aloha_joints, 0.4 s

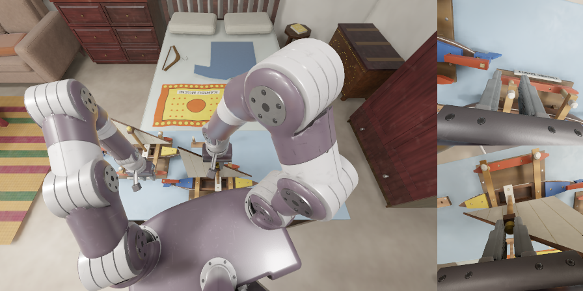R joints -24 -7 33 131 0 23 42, 262 -100 302, 0 0 -100, 31 95 0, 17. L joints 0 48 5 128 -4 0 -14, 360 191 158, 0 0 -100, 30 95 0, 30. Torso joints 835. Base. Head -18 60. Camera 6 -20 914, 47 -16 -87, -31 -95 0
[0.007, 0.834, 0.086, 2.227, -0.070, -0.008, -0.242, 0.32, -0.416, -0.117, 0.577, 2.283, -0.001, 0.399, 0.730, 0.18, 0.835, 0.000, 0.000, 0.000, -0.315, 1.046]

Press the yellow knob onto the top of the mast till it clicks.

[0.007, 0.834, 0.086, 2.227, -0.070, -0.007, -0.242, 0.32, -0.414, -0.112, 0.586, 2.284, 0.000, 0.385, 0.728, 0.00, 0.835, 0.000, 0.000, 0.000, -0.315, 1.046]
